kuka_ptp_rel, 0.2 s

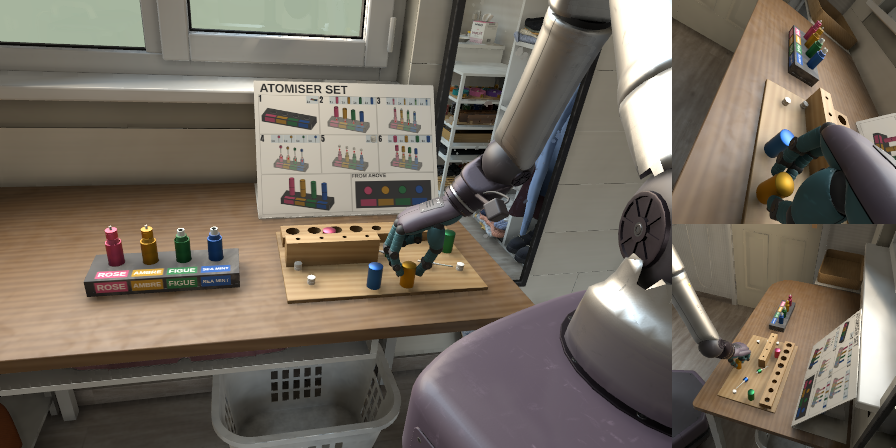R joints 35 53 3 103 -117 -43 37, 476 -120 44, 3 3 -100, 57 82 4, 17, tips 14 31 124, 24 63 125, 6 63 126, -10 43 56, -22 42 51. Torso joints 678. Camera -31 339 479, 76 -45 -47, -48 -87 7

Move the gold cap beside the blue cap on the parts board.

GRIP(2.5)
SET_thumb({thumb_x 0.3, thumb_y -6.0, thumb_z 2.6})
SET_index({index_x 0.1, index_y 3.1, index_z 1.7})
SET_middle({middle_x 0.3, middle_y 3.3, middle_z 1.3})
